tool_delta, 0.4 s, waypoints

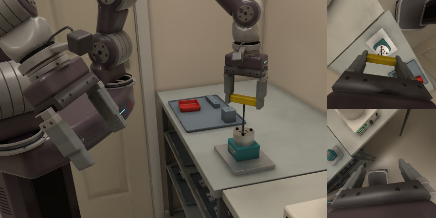R -109 223 433, 48 87 -10, -34 8 -94, 94. L 191 313 784, -1 100 0, -80 -1 60, 75. Base. Camera 503, -3 38 92, 100 7 0

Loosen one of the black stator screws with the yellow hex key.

R500500500500500500500 L500502500500500608490 B500500500
